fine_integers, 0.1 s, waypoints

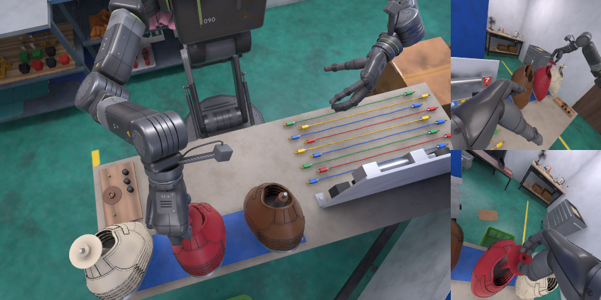R 639 -230 404, 0 0 -100, 97 -26 0, 19, tips 15 30 124, 24 63 125, 7 64 125, -10 43 56, -22 42 51. L 392 218 378, -19 -83 -53, -96 26 -7, 96, tips 16 12 123, 21 -102 125, 3 -106 126, -13 -107 122, -27 -102 104. Base. Camera 745 -155 993, -37 8 -92, 26 97 -2
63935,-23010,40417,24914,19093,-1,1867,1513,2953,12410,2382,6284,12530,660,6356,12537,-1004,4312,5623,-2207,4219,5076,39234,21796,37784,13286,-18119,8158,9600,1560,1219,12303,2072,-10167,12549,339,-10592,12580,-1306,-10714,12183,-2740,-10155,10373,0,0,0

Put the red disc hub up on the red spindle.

63880,-23016,40273,25022,19068,72,328,1569,3738,12206,2380,5872,12409,619,5848,12356,-1013,4325,5618,-2174,4223,5061,39253,21814,37775,13287,-18137,8164,9600,1516,1157,12338,2098,-10491,12478,343,-10610,12578,-1296,-10529,12169,-2790,-10338,10259,-67,83,0
